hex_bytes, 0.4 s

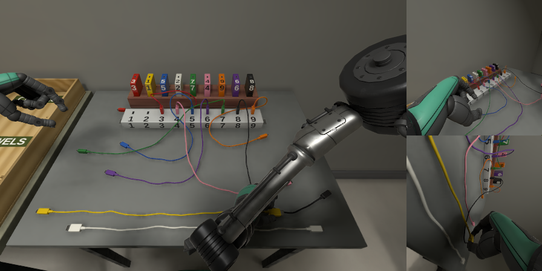R 162 480 166, 78 62 -2, 2 1 100, 5, tips 15 33 124, 15 61 126, 7 44 67, -10 42 59, -22 41 53. L -312 281 298, 58 82 3, -32 26 -91, 12, tips 15 -27 124, 15 -66 125, 6 -44 74, -10 -40 66, -21 -39 60. Base. Head 0 44. Camera 520, 0 76 65, 100 0 0

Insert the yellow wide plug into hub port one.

7699645948009887F5FFF8008008008007F48018008007E580680C7E57FF80D7F2800800800800800800DEE800800800800800800800800800800800800800800800800800800800800
